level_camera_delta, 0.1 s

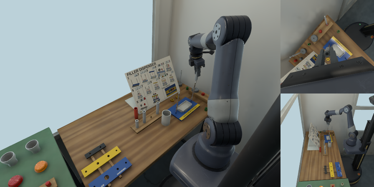R 355 520 862, 25 97 5, 16 1 -99, 18. Base. Camera 778, -2 62 79, 100 3 0

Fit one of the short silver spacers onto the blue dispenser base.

R500503500500500500496 B500500500
